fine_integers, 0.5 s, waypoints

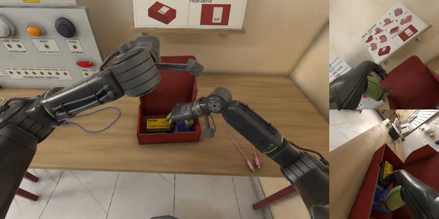R 474 -112 31, 22 -4 -98, 28 96 2, 31, tips 15 23 124, 23 68 125, 6 70 125, -10 41 66, -21 39 59. L 511 -20 300, 56 -6 -83, -83 8 -56, 26, tips 15 -26 124, 24 -67 126, 6 -67 125, -10 -40 66, -21 -39 60. Base. Camera 98 -9 548, 67 -7 -74, -11 -99 0
47387,-11183,3143,4201,28883,-139,3130,1498,2276,12440,2325,6787,12486,634,7025,12471,-960,4058,6574,-2137,3941,5948,51084,-2039,29996,-18016,19835,-6097,2561,1508,-2614,12449,2357,-6656,12561,600,-6695,12523,-975,-4021,6572,-2080,-3917,5961,0,0,0

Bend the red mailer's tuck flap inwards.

47270,-11549,1709,4204,28986,-560,3508,1618,2316,12439,2533,7600,12692,643,7063,12495,-961,4062,6581,-2147,3917,5880,57406,-3537,27989,-19066,20140,-4897,2152,1508,-3014,12349,2357,-6355,12461,600,-6494,12423,-978,-4023,6546,-2096,-3920,5968,5,2,1
